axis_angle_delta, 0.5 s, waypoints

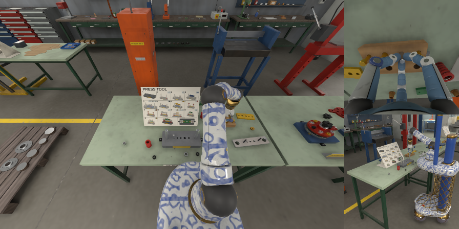R 548 -231 907, 0 0 -100, 57 82 0, 7, tips 0 -11 146, 11 6 146, -10 6 146. Base. Head 0 50. Camera 18 151 1604, 65 0 -76, 0 -100 0

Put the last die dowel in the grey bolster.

position: -0.1 0.1 3.8; rotation: 0.00 -0.11 -0.99 0.2; gripper: 1.7; thumb: 0.0 2.2 -1.4; index: -2.7 -1.6 -2.1; middle: 2.8 -1.6 -2.2
base: 0.0 0.0 0.0
head: -0.1 0.0
